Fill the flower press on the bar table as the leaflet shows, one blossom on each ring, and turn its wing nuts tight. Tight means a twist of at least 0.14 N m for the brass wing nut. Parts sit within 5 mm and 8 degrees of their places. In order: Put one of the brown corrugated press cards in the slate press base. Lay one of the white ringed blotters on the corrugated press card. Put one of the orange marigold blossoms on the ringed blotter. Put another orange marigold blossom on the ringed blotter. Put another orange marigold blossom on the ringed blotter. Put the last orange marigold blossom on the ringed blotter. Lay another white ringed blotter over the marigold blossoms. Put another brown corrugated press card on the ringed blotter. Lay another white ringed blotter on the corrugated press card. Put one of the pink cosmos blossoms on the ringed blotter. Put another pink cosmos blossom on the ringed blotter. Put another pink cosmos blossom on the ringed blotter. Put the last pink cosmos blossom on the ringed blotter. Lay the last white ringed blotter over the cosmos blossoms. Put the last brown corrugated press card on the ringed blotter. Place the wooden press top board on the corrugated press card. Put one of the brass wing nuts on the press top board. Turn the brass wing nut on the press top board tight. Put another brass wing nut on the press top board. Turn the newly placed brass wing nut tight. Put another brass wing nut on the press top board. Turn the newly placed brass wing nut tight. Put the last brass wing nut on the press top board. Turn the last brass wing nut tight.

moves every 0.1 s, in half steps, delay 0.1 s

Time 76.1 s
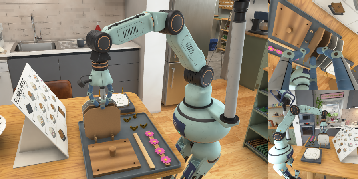C524 R471607451500600500471500596020t500482647i516509647m484509647e539532503

R500516500t500505500i495497500m505497500
R500506500t500505500i495497500m505497500
Rt500505500i495497500m505497500
Rt500505500i495497500m505497500
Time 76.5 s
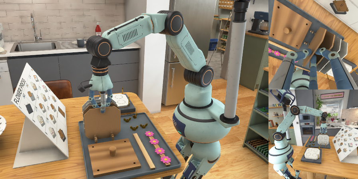C524 R470610451500600500471500596008t500488647i510506647m490506647e538532503

Rt500500499i499500499m506496499
Rt500503499i496497498m503497498
R500500500t500507496i492494494m508494494
Rt500512494i487492492m512492491
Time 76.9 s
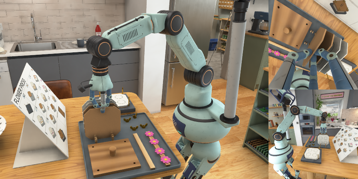C524 R470610451500600500471500596005t500488647i508506647m493505648e538532503

Rt500513493i486492491m513491490
Rt500512494i488492492m512492492
hold
R500484500
